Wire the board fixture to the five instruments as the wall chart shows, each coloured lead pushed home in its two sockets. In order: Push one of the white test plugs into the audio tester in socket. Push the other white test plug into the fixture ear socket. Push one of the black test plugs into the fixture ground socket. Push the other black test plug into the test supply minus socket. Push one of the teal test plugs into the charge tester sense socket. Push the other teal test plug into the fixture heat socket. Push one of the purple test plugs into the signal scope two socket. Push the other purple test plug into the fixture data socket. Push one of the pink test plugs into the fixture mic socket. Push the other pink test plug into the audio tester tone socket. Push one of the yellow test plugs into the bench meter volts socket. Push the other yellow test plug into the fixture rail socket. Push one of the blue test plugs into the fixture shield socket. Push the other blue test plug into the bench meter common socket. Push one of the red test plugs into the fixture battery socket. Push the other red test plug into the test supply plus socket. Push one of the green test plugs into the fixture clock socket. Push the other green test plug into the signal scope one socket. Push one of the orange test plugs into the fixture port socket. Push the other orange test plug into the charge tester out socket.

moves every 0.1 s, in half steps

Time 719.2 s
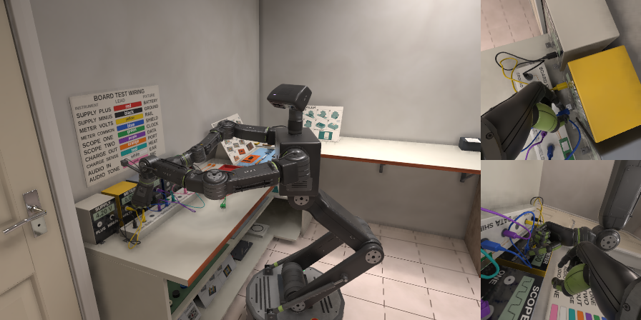C517 R400614562406534507488487402012t515528624i515566625m506544574r490540566l479539559e479585651 L389641549485571569532437571002t516465624i516442625m507454562r490457556l478458551e475600501

L498498504
L497498502
L498496504
L500496503
hold
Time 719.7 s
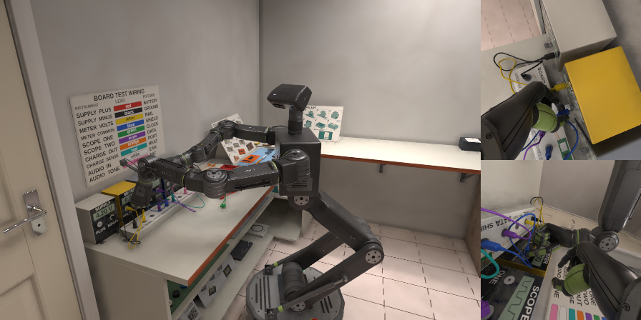C517 R400614562406534507488487402012t515528624i515566625m506544574r490540566l479539559e479585651 L388640550485571569532438571002t516465624i516442625m507454562r490457556l478458551e474600503

L501498502
hold
hold
L499498506t501487496i502513496m500501501
L498500507t502483494i503516494
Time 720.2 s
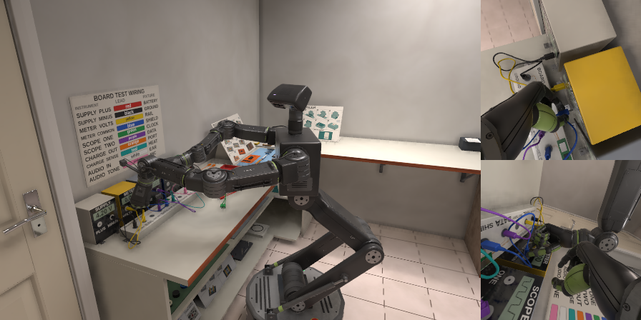C517 R400614562406534507488487402012t515528624i515566625m506544574r490540566l479539559e479585650 L387641550485571569532438571001t515464624i516442625m507455563r490457556l478458551e474599504

L498498507t502481493i503519492
L498498507t503478491i504523490
L498496507t504475489i505526487
L498494507t506471487i506529485
L496492505t506469485i506533482
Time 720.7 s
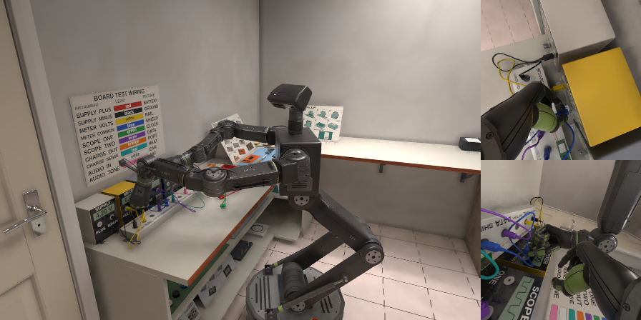C517 R400614562406534507488487402012t515528624i515566625m506544574r490540566l479539559e479585650 L387641550485571569532438571000t514463624i516442625m507455563r490457556l478458551e474599505

L495492506t507466482i507535479m500500499
L499496508
L500496510
L499496513
L498496514
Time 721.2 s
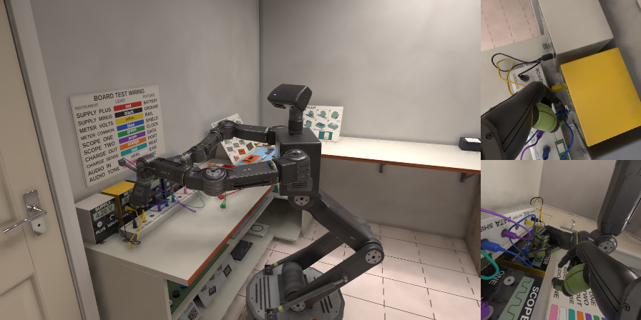C517 R400614562406534507488487402012t515528624i515566625m506544574r490540566l479539559e479585650 L386640550485571569532438572000t514462623i516442625m507455562r490457556l478458551e473599507

R501498504 L495494514
hold
hold
hold
hold
L497492517
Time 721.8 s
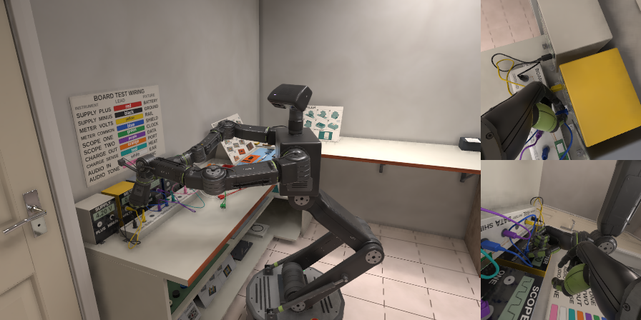C517 R400614562406534507488487402012t515528624i515566625m506544574r490540566l479539559e479585651 L386640551485571568531438572000t513462623i516442625m507455562r490457556l478458551e473598508

L497490520t509467482
L495490521
hold
L493492518t508468483
L492492516
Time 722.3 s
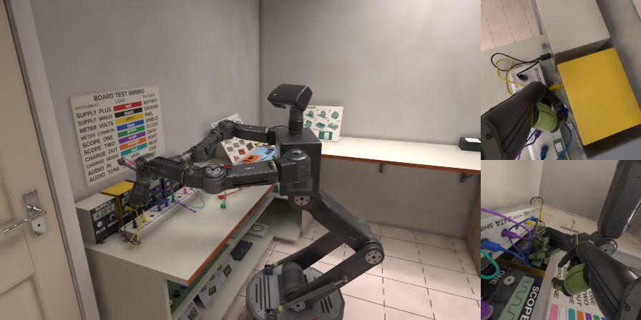C517 R400614562406534507488487402012t515528624i515566625m506544574r490540566l479539559e479585651 L385640552485572568531438572000t516461623i516441625m507455562r490457556l478458551e473598510

L495490514
L498488514
hold
L499488516
L499490516
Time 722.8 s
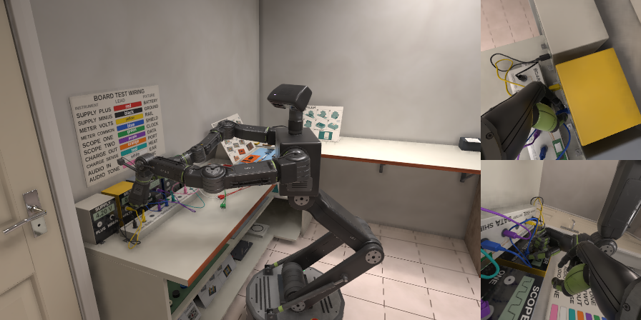C517 R400614562406534507488487402012t515528624i515566625m506544574r490540566l479539559e479585651 L385640552485572568531438572000t515461623i516441625m507455562r490457556l478458551e472598510

Lt507469484
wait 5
L501492512t504484494i504520492
L505494506t500501500i500501500
L505494504t500502500i499498500
L504496502t499504500i498496500
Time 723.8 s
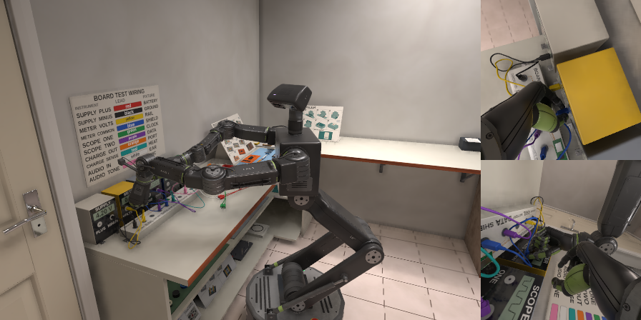C517 R400614563406534507488487402012t515528624i515566625m506544574r490540566l479539559e479585651 L385640552485571569532438572000t516462623i517439626m507455562r490457556l478458551e473598508

Lt499509500i499495499m500500502r500501502l500501501
Lt500508501i500495499m500501507r500503503l501503503
Lt500506501m500501505r500502506l501502505
Li500500501m499502505r500501504l500501503
Li500502500m499500505r500500503l500500502
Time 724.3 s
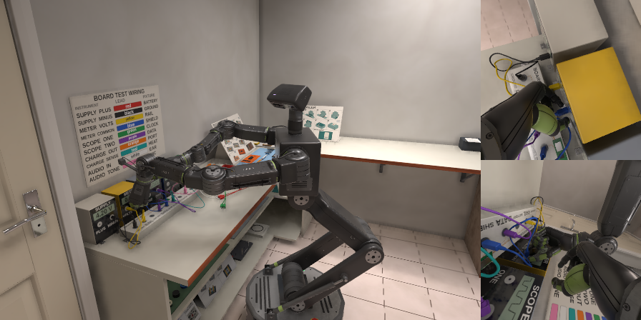C517 R400614563406534507488487402012t515528624i515566625m506544574r490540566l479539559e479585651 L385640552485571569532438571012t515471624i515432625m507457568r490460561l479461555e473599508

Lt500501500i500502500r500500502l500500502
Lm500499504r500500502
Lr500500502
R511492502t500503500i500498500 L505486496t500497500i500503500r500500503l501500503
R527484503t501509498i501492498m500500498r500500498l500500499e505482511 L508468491t501491498i501508498m500500499r500500501l501500501
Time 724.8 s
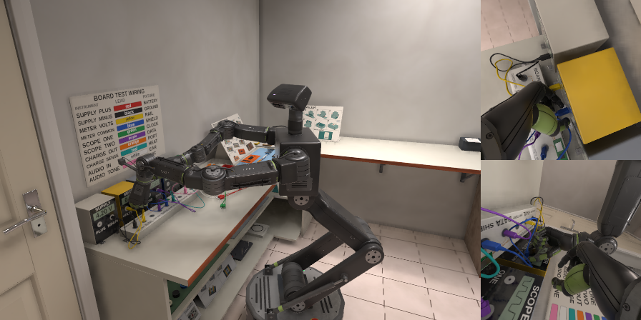C517 R401614563406535507488487402011t515528624i515566625m506544574r490540566l479539559e479584651 L385639551485571569532438571012t515472624i515434625m506457573r490460564l478461558e473598507

R541474515t500504499i500497499m501500500r500500499l501500500 L514444492498502501500t500497499i500504499m500500501r500500502l500500502
R549468533t499498500i499501500m500500501r500500501 L522424499498506501500t500502500i499499500l500500501
R543472548t499495501r500500501l500500501 L524426509491512502500i499496501
R525482551 L521444522482524503500t500503501
R511490552 L518460534476532505500e496464528
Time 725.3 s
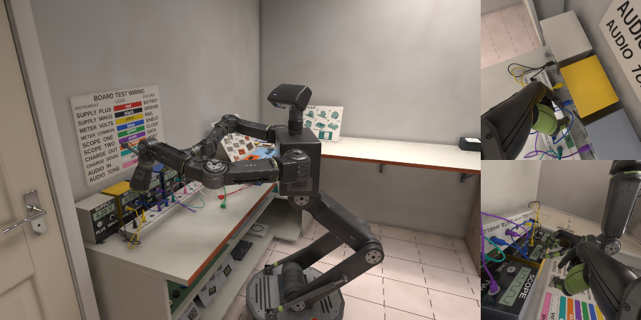C517 R411608571406534507488487402010t515529624i515564625m506544575r490540566l479539560e483579662 L390623552491575565540443572010t515471624i515436625m506457574r490460566l479461560e473591506

R503496555 L517466537475532506500
R497498560 L521468542476532505500
R493498565501500502500 L521472546476534505500
R491500566e526496543 L522474551476534508500
R487504567e527496540 L522478553476532508500
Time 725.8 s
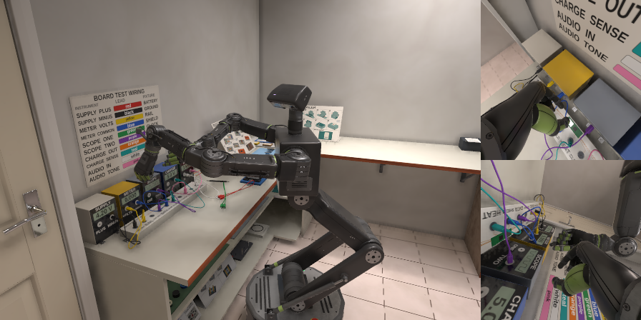C517 R410608588406534507488488401010t515529624i515565625m506544575r490540566l478539560e490579675 L396616563504589546565463566010t515471624i515436625m506457574r490460566l479461560e473583514

R482504567e527504540 L522480553476532508500
R481506569e526512538 L523482555478532507500
R481508566 L522486553478532507500
R480508564 L522488553476532508500
R483504552 L519490543479526508500
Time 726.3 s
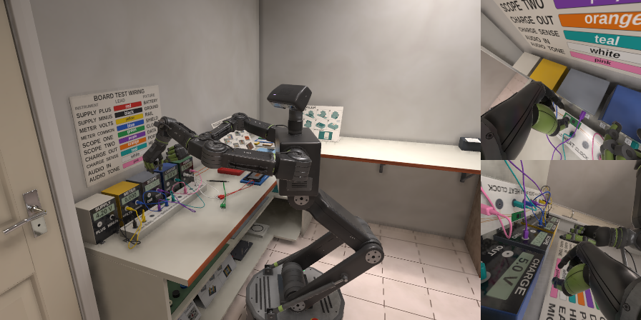C517 R405610605406534507488488401010t515529624i515565625m506544575r490540566l478539560e498581685 L401612575508596525583480551010t515471624i515436625m506457574r490460566l479461560e473579524

R490502534 L513492528486518505500
R495500516 L507496512494510502500
L504498502497504500500
hold
hold
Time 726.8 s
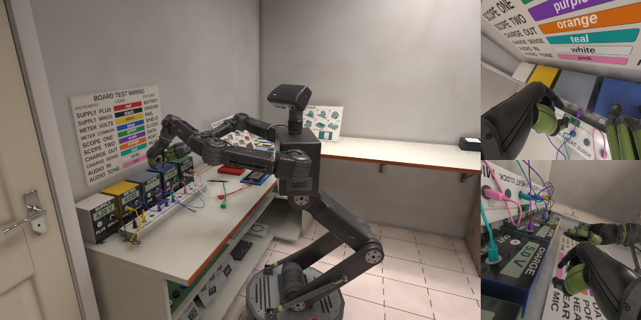C517 R402611612406534507488488401010t515529624i515565625m506544575r490540566l478539560e499582687 L403611581508599515590487543010t515471624i515436625m506457574r490460566l479461560e473578528

R503498498501500502500 L502498499501500502500
hold
hold
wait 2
R501496494 L502498493
hold
